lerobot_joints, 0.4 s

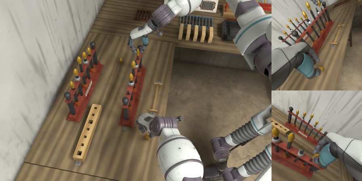R joints 77 97 -57 130 57 -64 64, 557 -489 235, 0 0 -100, 94 -34 0, 11, tips 21 43 153, 34 74 154, 9 75 154. L joints 104 37 -101 120 53 -47 34, 575 -64 75, 0 0 -100, -50 86 0, 25, tips 21 -35 153, 33 -81 154, 9 -81 155. Torso joints 452. Camera 724 554 1172, -9 -63 -77, -99 15 0
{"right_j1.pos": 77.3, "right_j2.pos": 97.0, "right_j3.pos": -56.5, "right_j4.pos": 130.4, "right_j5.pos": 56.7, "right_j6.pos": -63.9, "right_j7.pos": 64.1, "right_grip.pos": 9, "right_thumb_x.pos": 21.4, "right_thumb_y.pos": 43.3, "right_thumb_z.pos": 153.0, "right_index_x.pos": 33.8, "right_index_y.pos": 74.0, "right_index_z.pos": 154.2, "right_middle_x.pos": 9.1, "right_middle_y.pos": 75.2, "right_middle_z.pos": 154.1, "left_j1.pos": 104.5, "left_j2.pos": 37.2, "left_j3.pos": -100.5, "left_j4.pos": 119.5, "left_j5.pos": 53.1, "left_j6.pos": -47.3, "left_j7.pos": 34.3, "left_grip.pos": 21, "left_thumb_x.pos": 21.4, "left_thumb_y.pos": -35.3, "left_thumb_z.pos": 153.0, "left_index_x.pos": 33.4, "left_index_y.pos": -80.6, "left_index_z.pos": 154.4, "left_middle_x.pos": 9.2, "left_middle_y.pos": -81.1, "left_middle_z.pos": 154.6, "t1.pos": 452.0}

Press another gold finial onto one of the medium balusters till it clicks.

{"right_j1.pos": 77.2, "right_j2.pos": 97.1, "right_j3.pos": -56.6, "right_j4.pos": 130.6, "right_j5.pos": 56.6, "right_j6.pos": -63.8, "right_j7.pos": 64.3, "right_grip.pos": 0, "right_thumb_x.pos": 22.5, "right_thumb_y.pos": 60.3, "right_thumb_z.pos": 147.1, "right_index_x.pos": 32.0, "right_index_y.pos": 65.2, "right_index_z.pos": 151.3, "right_middle_x.pos": 8.7, "right_middle_y.pos": 65.3, "right_middle_z.pos": 149.3, "left_j1.pos": 103.5, "left_j2.pos": 37.1, "left_j3.pos": -100.7, "left_j4.pos": 119.0, "left_j5.pos": 52.1, "left_j6.pos": -47.0, "left_j7.pos": 34.3, "left_grip.pos": 21, "left_thumb_x.pos": 21.4, "left_thumb_y.pos": -35.6, "left_thumb_z.pos": 152.9, "left_index_x.pos": 33.4, "left_index_y.pos": -80.4, "left_index_z.pos": 154.4, "left_middle_x.pos": 9.2, "left_middle_y.pos": -81.7, "left_middle_z.pos": 154.7, "t1.pos": 452.0}
